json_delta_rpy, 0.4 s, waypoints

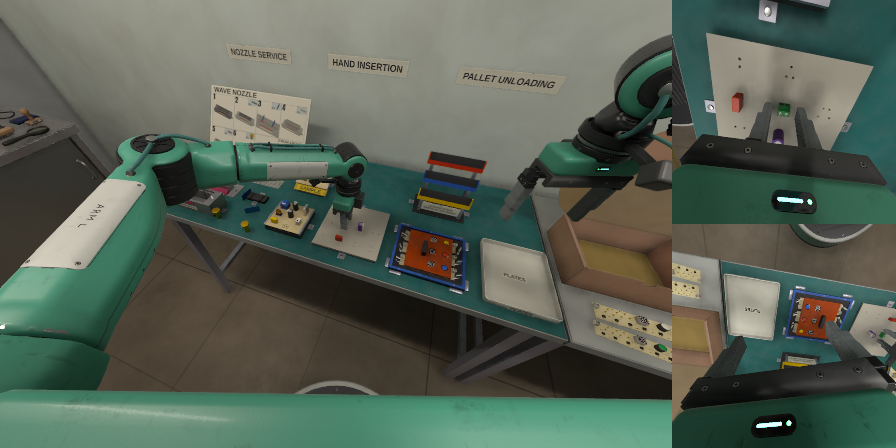R 429 -353 270, 0 0 -100, 0 100 0, 110. L 626 -25 32, 0 0 -100, 94 -34 0, 32. Camera 134 -1 565, 67 1 -74, 1 -100 0

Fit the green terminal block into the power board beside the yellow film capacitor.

{"right": {"position": {"x": -0.1, "y": 0.0, "z": 0.0}, "rotation": {"roll": -0.1, "pitch": -0.1, "yaw": 0.0}}, "left": {"position": {"x": 0.0, "y": 0.6, "z": -4.3}, "rotation": {"roll": 0.0, "pitch": 0.0, "yaw": 0.3}}}
